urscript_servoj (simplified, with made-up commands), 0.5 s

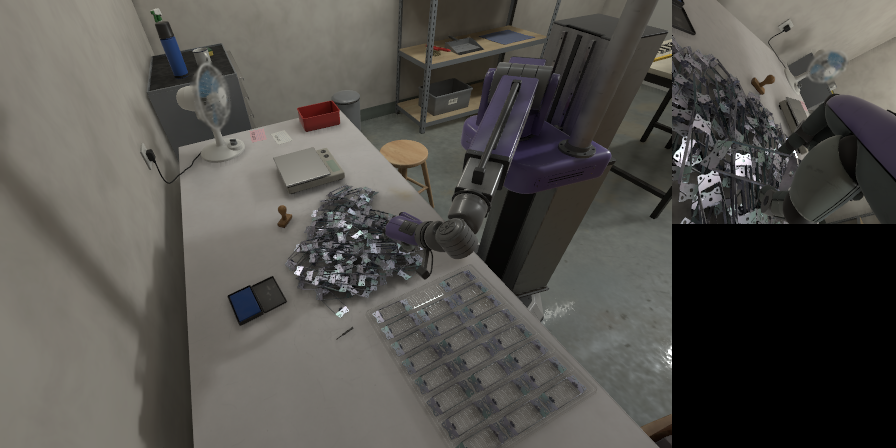R joints -46 79 80 -54 -103 89, 505 234 152, -6 -45 -89, 64 -71 31, 15, tips 15 21 122, 15 70 123, 7 33 72, -8 29 65, -17 31 57. Torso joints 658. Base. Camera 753 825 819, -12 -73 -68, -97 24 -9
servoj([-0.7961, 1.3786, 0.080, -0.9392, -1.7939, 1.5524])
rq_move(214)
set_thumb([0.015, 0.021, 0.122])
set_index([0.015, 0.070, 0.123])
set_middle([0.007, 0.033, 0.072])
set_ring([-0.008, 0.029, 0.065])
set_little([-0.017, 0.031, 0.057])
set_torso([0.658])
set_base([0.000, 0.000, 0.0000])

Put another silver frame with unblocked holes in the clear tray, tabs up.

servoj([-0.9597, 1.2789, 0.045, -0.6684, -1.6229, 2.4377])
rq_move(255)
set_thumb([0.015, 0.028, 0.121])
set_index([0.016, 0.064, 0.122])
set_middle([0.007, 0.034, 0.077])
set_ring([-0.008, 0.029, 0.068])
set_little([-0.017, 0.032, 0.062])
